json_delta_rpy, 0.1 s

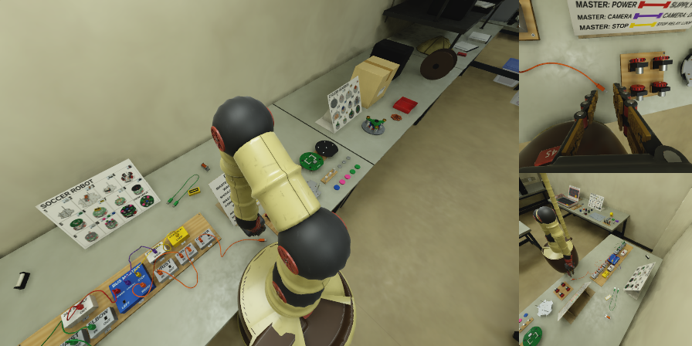R 297 -108 152, 8 -24 -97, -5 -97 24, 31. Base. Camera 29 139 1074, 44 -42 -79, -69 -72 0

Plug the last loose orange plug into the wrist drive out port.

{"arm": {"position": {"x": 0.6, "y": 2.3, "z": -5.8}, "rotation": {"roll": -1.9, "pitch": 3.2, "yaw": 3.8}}}
